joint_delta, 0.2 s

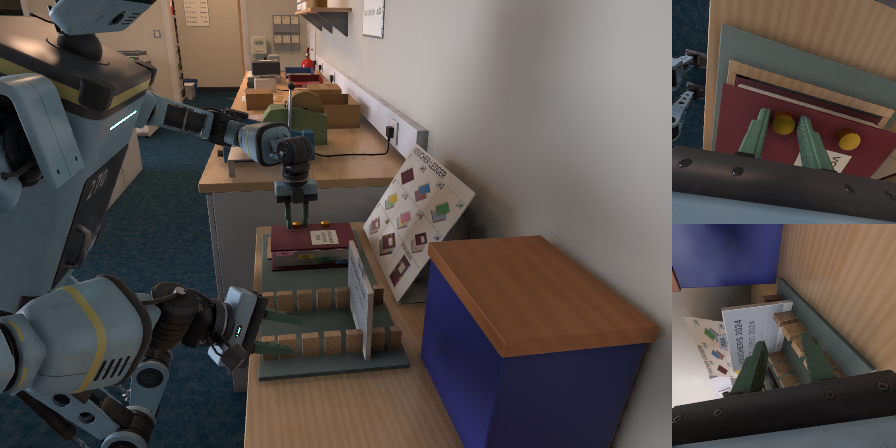R joints 33 79 -46 130 -11 -29 -24, 455 -299 115, 81 32 -49, -36 -38 -85, 40. L joints 85 45 -71 100 -113 90 145, 498 245 73, 0 1 -100, 100 6 0, 34. Torso joints 409. Base. Camera 445 -911 591, 13 90 -41, 99 -14 1

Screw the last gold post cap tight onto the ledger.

L499500501500500500507500
